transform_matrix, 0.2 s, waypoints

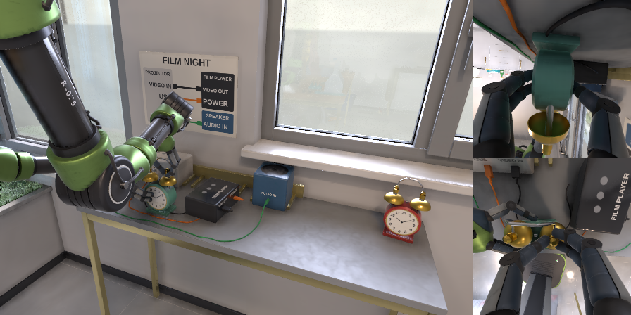R 546 9 156, 24 7 -97, 32 -95 1, 4, tips 0 -11 145, 12 8 147, -12 11 147. L 537 63 66, 16 -90 -42, 98 17 0, 44, tips 0 30 145, 12 -30 146, -12 -30 146. Base. Camera -94 -657 578, 78 49 -38, 54 -84 2
right matrix: 0.918 0.317 0.238 0.546 0.309 -0.948 0.072 0.009 0.249 0.007 -0.969 0.156; gripper: 0.004; thumb: 0.000 -0.011 0.145; index: 0.012 0.008 0.147; middle: -0.012 0.011 0.147
left matrix: -0.070 0.985 0.160 0.537 0.409 0.174 -0.896 0.063 -0.910 0.002 -0.415 0.066; gripper: 0.044; thumb: 0.000 0.030 0.145; index: 0.012 -0.030 0.146; middle: -0.012 -0.030 0.146
base: 0.000 0.000 0.000

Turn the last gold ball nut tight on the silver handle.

right matrix: 0.938 -0.239 0.250 0.547 -0.231 -0.971 -0.063 0.010 0.258 0.001 -0.966 0.156; gripper: 0.000; thumb: 0.000 -0.001 0.141; index: 0.012 0.001 0.144; middle: -0.012 0.003 0.144
left matrix: -0.074 0.985 0.158 0.536 0.414 0.175 -0.893 0.063 -0.907 -0.001 -0.421 0.061; gripper: 0.029; thumb: 0.000 0.004 0.137; index: 0.012 -0.007 0.139; middle: -0.012 -0.006 0.138
